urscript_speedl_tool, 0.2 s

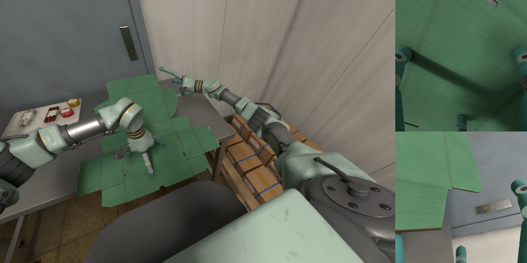R -152 371 652, -96 6 26, 16 -65 74, 142, tips 0 -83 146, 71 41 147, -71 41 147. L -207 514 320, 0 100 1, -99 0 12, 142, tips 0 83 146, 72 -40 147, -71 -40 147. Base. Camera 528, 0 75 67, 100 0 0

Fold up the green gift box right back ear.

speedl(in_tool([0.208, -0.023, -0.077, 0.35, 0.41, -0.04]), a=5) # right
rq_move(0) # right
set_thumb([0.000, 0.000, 0.000]) # right
set_index([0.000, 0.000, 0.000]) # right
set_middle([0.000, 0.000, 0.000]) # right
speedl(in_tool([0.000, 0.000, 0.000, 0.00, 0.00, 0.00]), a=5) # left
rq_move(0) # left
set_thumb([0.000, -0.005, 0.003]) # left
set_index([0.000, 0.000, 0.000]) # left
set_middle([-0.003, -0.005, -0.004]) # left
set_base([0.000, 0.000, 0.00])
